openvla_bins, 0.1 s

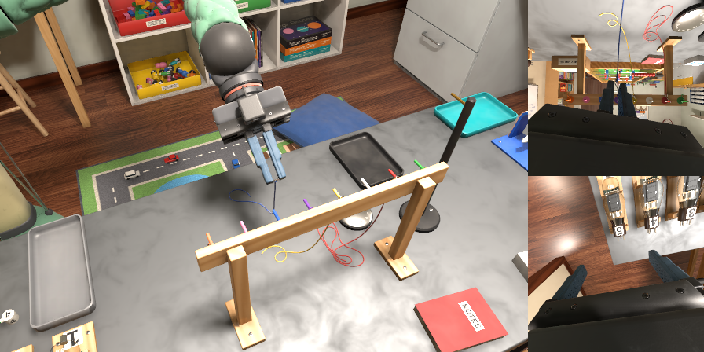R -543 335 255, 1 68 73, 92 -29 26, 110. L 15 -4 595, 35 93 -14, 94 -34 5, 9. Camera 586, -1 -68 -73

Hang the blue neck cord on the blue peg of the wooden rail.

128 128 128 128 128 128 255 124 130 119 116 123 126 19
